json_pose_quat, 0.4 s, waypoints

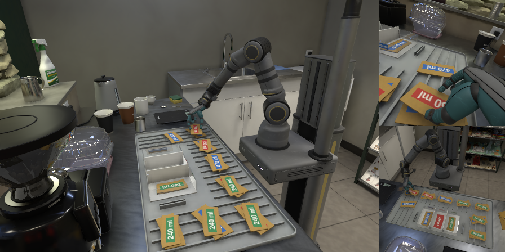R 369 -182 41, 8 49 -87, 99 -17 -1, 25, tips 13 14 105, 13 65 106, 5 37 55. Base. Camera 632 835 509, -20 -89 -40, -97 24 -3
{"arm": {"position": [0.369, -0.182, 0.041], "rotation": [0.170, -0.739, -0.622, -0.195], "gripper": 0.025, "thumb": [0.013, 0.014, 0.105], "index": [0.013, 0.065, 0.106], "middle": [0.005, 0.037, 0.055]}, "base": [0.000, 0.000, 0.000]}

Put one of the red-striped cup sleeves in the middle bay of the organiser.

{"arm": {"position": [0.378, -0.169, 0.047], "rotation": [0.164, -0.760, -0.597, -0.199], "gripper": 0.010, "thumb": [0.013, 0.017, 0.105], "index": [0.013, 0.062, 0.105], "middle": [0.005, 0.037, 0.056]}}
